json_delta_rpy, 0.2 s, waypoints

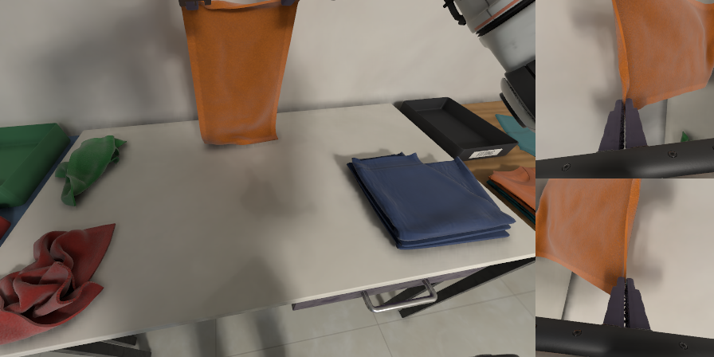R 749 -110 1211, 79 30 -53, 53 11 84, 3. L 706 89 1213, 83 18 -53, -52 -11 -85, 4. Base. Head -6 47. Camera 153 -7 1282, 68 -7 -73, -10 -100 0

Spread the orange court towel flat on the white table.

{"right": {"position": {"x": -4.1, "y": -2.8, "z": 3.2}, "rotation": {"roll": 0.1, "pitch": -0.3, "yaw": 0.0}, "grip": 0.04}, "left": {"position": {"x": -3.4, "y": -2.5, "z": 2.9}, "rotation": {"roll": 0.1, "pitch": -0.6, "yaw": 0.0}, "grip": 0.02}, "base": {"forward": -43.3, "left": 1.1, "turn_left": -4.7}, "head": {"pan": 0.0, "tilt": -0.1}}
